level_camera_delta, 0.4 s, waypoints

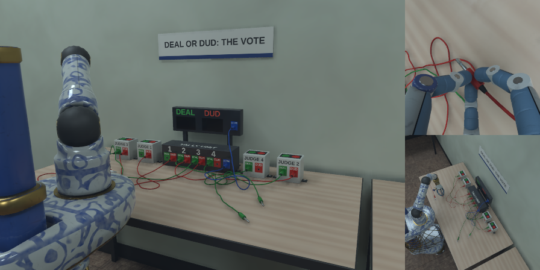R -393 408 1282, 59 77 -23, -71 64 29, 8, tips 0 -10 143, 12 5 144, -13 5 144. Base. Camera 489, 0 21 98, 100 2 0

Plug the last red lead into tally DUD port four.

R628497521499447498492t500502499i490497495m510497495 B500500500
